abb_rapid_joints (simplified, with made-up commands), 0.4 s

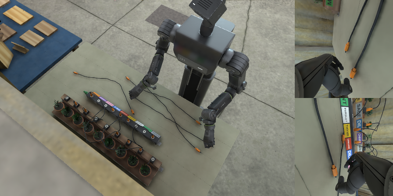R joints -28 18 -12 124 -35 -63 9, 345 -293 31, 9 -64 -77, 99 13 0, 15, tips 14 20 90, 14 59 91, 6 37 62, -8 34 56, -18 33 50. L joints -27 13 -4 122 -35 -64 8, 344 334 30, -2 64 -77, -100 -3 -1, 15, tips 14 -20 91, 14 -59 91, 6 -36 62, -9 -34 55, -18 -33 50. Torso joints 824. Base. Camera 908 244 1314, -41 -29 -87, -58 81 0
T_ROB_R: MoveAbsJ [-27.8,17.9,-12.4,123.8,-35.4,-62.8,9.0], v10, fine, tool0;
T_ROB_R: g_MoveTo 15.1;
T_ROB_R: Set_thumb [14.3,19.9,90.3];
T_ROB_R: Set_index [14.0,58.7,91.5];
T_ROB_R: Set_middle [5.7,36.6,61.8];
T_ROB_R: Set_ring [-8.3,33.6,55.6];
T_ROB_R: Set_little [-17.7,32.8,49.7];
T_ROB_L: MoveAbsJ [-26.8,12.8,-4.5,121.7,-35.3,-63.6,8.2], v10, fine, tool0;
T_ROB_L: g_MoveTo 15.0;
T_ROB_L: Set_thumb [14.3,-20.0,90.6];
T_ROB_L: Set_index [14.1,-58.7,91.5];
T_ROB_L: Set_middle [5.6,-36.4,61.8];
T_ROB_L: Set_ring [-8.6,-34.2,55.3];
T_ROB_L: Set_little [-18.4,-32.6,50.1];
Set_torso [824.0];
Set_base [0.0,0.0,0.0];

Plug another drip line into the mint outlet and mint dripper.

T_ROB_R: MoveAbsJ [-28.4,19.4,-12.6,119.5,-35.4,-56.9,10.7], v60, fine, tool0;
T_ROB_R: Set_thumb [14.9,19.6,90.9];
T_ROB_R: Set_index [14.2,59.3,91.7];
T_ROB_R: Set_middle [5.7,36.5,61.1];
T_ROB_R: Set_ring [-8.3,34.0,55.1];
T_ROB_R: Set_little [-17.5,32.8,49.8];
T_ROB_L: MoveAbsJ [-27.2,13.7,-4.9,117.5,-35.4,-59.2,9.4], v60, fine, tool0;
T_ROB_L: g_MoveTo 15.1;
T_ROB_L: Set_thumb [14.7,-19.9,90.7];
T_ROB_L: Set_index [14.0,-59.3,91.4];
T_ROB_L: Set_middle [5.6,-36.4,61.9];
T_ROB_L: Set_little [-18.0,-33.1,49.7];
Set_base [-0.1,-0.1,0.0];
